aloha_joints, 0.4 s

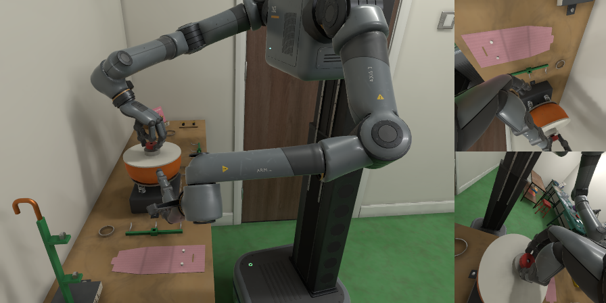R joints 66 24 -65 67 106 -90 -98, 527 2 209, 0 0 -100, -86 52 0, 29, tips 17 20 124, 25 68 124, 6 64 125, -13 40 66. L joints 1 43 -16 95 99 -60 105, 510 188 151, 31 -95 10, 2 11 99, 96, tips 17 13 122, 29 -106 123, 6 -107 124, -18 -107 121. Torso joints 802. Base. Camera 505 837 579, -22 -87 -44, -97 25 0
[0.017, 0.757, -0.287, 1.660, 1.729, -1.038, 1.840, 1.00, 0.017, 0.013, 0.122, 0.029, -0.106, 0.123, 0.006, -0.107, 0.124, -0.018, -0.107, 0.121, 1.152, 0.419, -1.133, 1.164, 1.858, -1.573, -1.710, 0.31, 0.017, 0.020, 0.124, 0.025, 0.068, 0.124, 0.006, 0.064, 0.125, -0.013, 0.040, 0.066, 0.802, 0.000, 0.000, 0.000]

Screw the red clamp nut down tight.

[0.016, 0.758, -0.286, 1.663, 1.729, -1.038, 1.841, 1.00, 0.018, 0.014, 0.121, 0.029, -0.106, 0.124, 0.006, -0.107, 0.124, -0.018, -0.107, 0.121, 1.013, 0.683, -1.124, 1.562, 1.742, -1.103, -1.009, 0.10, 0.019, 0.048, 0.116, 0.024, 0.051, 0.120, 0.006, 0.052, 0.120, -0.013, 0.040, 0.063, 0.802, 0.000, 0.000, 0.000]
